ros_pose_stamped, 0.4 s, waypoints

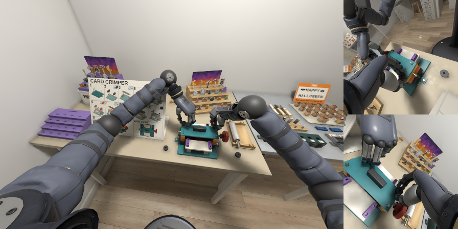R 543 -91 113, 0 0 -100, 93 37 0, 17, tips 14 31 124, 24 63 124, 6 63 124, -10 40 63, -21 39 57. L 528 58 112, -1 0 -100, 37 93 0, 17, tips 16 -31 124, 23 -63 125, 6 -63 125, -9 -40 63, -21 -39 57. Base. Camera 131 21 521, 72 18 -67, 25 -97 0
right_pose: {position: {x: 0.5434, y: -0.0911, z: 0.1131}, orientation: {x: 0.561, y: 0.828, z: 0.000, w: 0.002}}
right_gripper: {position: 0.0169}
right_thumb: {thumb_x: 0.0136, thumb_y: 0.0308, thumb_z: 0.1236}
right_index: {index_x: 0.0236, index_y: 0.0628, index_z: 0.1242}
right_middle: {middle_x: 0.0056, middle_y: 0.0625, middle_z: 0.1235}
right_ring: {ring_x: -0.0098, ring_y: 0.0400, ring_z: 0.0630}
right_little: {little_x: -0.0209, little_y: 0.0394, little_z: 0.0569}
left_pose: {position: {x: 0.5276, y: 0.0585, z: 0.1125}, orientation: {x: -0.190, y: -0.982, z: 0.002, w: 0.003}}
left_gripper: {position: 0.0171}
left_thumb: {thumb_x: 0.0158, thumb_y: -0.0308, thumb_z: 0.1237}
left_index: {index_x: 0.0232, index_y: -0.0626, index_z: 0.1246}
left_middle: {middle_x: 0.0059, middle_y: -0.0632, middle_z: 0.1245}
left_ring: {ring_x: -0.0094, ring_y: -0.0403, ring_z: 0.0633}
left_little: {little_x: -0.0211, little_y: -0.0395, little_z: 0.0565}
base: {forward: 0.0000, left: 0.0000, turn_left: 0.000}

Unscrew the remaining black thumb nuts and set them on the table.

right_pose: {position: {x: 0.5448, y: -0.0907, z: 0.1136}, orientation: {x: 0.250, y: 0.968, z: -0.002, w: 0.000}}
right_gripper: {position: 0.0019}
right_thumb: {thumb_x: 0.0170, thumb_y: 0.0506, thumb_z: 0.1170}
right_index: {index_x: 0.0220, index_y: 0.0552, index_z: 0.1222}
right_middle: {middle_x: 0.0055, middle_y: 0.0553, middle_z: 0.1214}
right_ring: {ring_x: -0.0098, ring_y: 0.0400, ring_z: 0.0591}
right_little: {little_x: -0.0210, little_y: 0.0401, little_z: 0.0535}
left_pose: {position: {x: 0.5281, y: 0.0569, z: 0.1124}, orientation: {x: 0.156, y: -0.988, z: 0.000, w: 0.001}}
left_gripper: {position: 0.0014}
left_thumb: {thumb_x: 0.0168, thumb_y: -0.0519, thumb_z: 0.1165}
left_index: {index_x: 0.0222, index_y: -0.0543, index_z: 0.1221}
left_middle: {middle_x: 0.0055, middle_y: -0.0540, middle_z: 0.1209}
left_ring: {ring_x: -0.0100, ring_y: -0.0403, ring_z: 0.0597}
left_little: {little_x: -0.0210, little_y: -0.0399, little_z: 0.0534}
base: {forward: 0.0002, left: 0.0000, turn_left: 0.000}
